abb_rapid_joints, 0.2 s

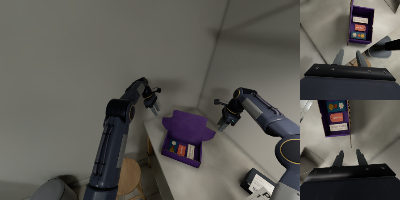R joints 1 47 10 49 -19 85 -79, 622 -210 255, 1 14 -99, 100 -6 0, 40. L joints -6 54 -24 42 28 90 -101, 638 179 245, -2 -49 -87, -100 2 1, 40. Torso joints 529. Base. Camera 58 29 761, 77 27 -57, 33 -95 0
T_ROB_R: MoveAbsJ [1.0,47.3,9.6,48.7,-18.9,85.3,-79.4], vmax, fine, tool0;
T_ROB_R: g_MoveTo 40.3;
T_ROB_L: MoveAbsJ [-5.6,54.1,-23.6,41.6,27.7,89.5,-100.8], vmax, fine, tool0;
T_ROB_L: g_MoveTo 39.6;
Set_torso [529.4];
Set_base [0.0,0.0,0.0];

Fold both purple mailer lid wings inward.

T_ROB_R: MoveAbsJ [0.9,47.3,9.5,48.8,-19.0,85.2,-79.4], vmax, fine, tool0;
T_ROB_L: MoveAbsJ [-4.7,56.1,-22.6,38.2,28.1,90.9,-102.1], vmax, fine, tool0;
